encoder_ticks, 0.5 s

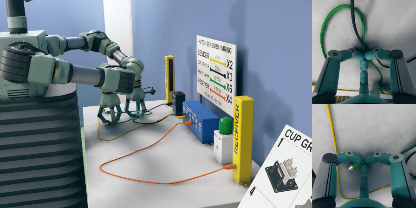R joints 73 -15 -96 86 105 -105 161, 345 193 0, 3 2 -100, 91 -41 2, 11, tips 0 -14 133, 10 6 131, -13 8 133. L joints 92 47 -116 105 -118 78 -13, 470 267 0, 0 0 -100, 64 -77 0, 1, tips 0 11 132, 7 -3 132, -7 -4 133. Torso joints 395. Base. Camera 242 -1378 530, 19 94 -27, 98 -20 -3
2883,1872,957,3032,3245,851,3875,11,0,-14,133,10,6,131,-13,8,133,3091,2582,732,3240,710,2938,1894,1,0,11,132,7,-3,132,-7,-4,133,395,0,0,2048

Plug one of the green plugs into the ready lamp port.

2905,1872,963,3042,3268,846,3886,0,0,-8,130,4,3,129,-5,3,128,3090,2582,731,3239,710,2938,1895,0,0,11,132,5,-3,131,-6,-3,132,395,0,0,2048
